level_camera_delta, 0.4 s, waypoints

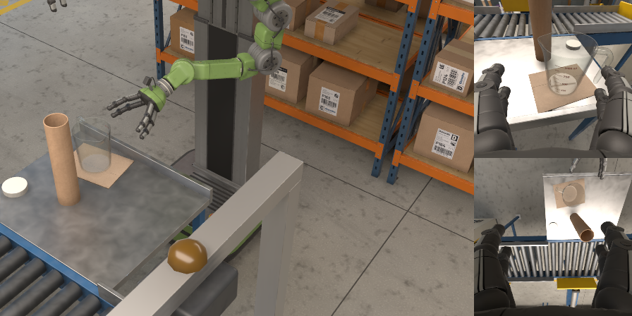R -509 858 1668, 0 100 0, 82 0 -57, 126, tips 18 -74 147, 18 74 147, -18 74 147, -18 -74 147. L -301 1285 1678, -67 35 -65, -70 0 72, 126, tips 18 74 147, 18 -75 147, -18 -74 147, -18 74 147. Camera 1427, 2 65 76, 100 -4 0

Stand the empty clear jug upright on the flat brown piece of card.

R500500500500500500500 L499499498500500500500t500499500i500500500m500500500r500500500
